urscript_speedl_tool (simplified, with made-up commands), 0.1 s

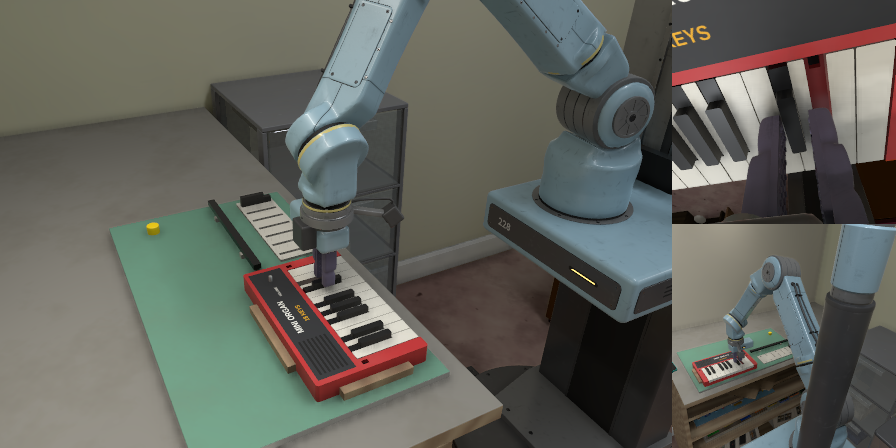R -11 461 668, -1 100 1, -46 -1 89, 14. Base. Camera 514, 0 49 87, 100 0 0

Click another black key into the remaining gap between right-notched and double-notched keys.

speedl(in_tool([0.003, -0.004, -0.031, 0.00, 0.00, 0.00]), a=5)
rq_move(205)
set_base([0.000, 0.000, 0.00])
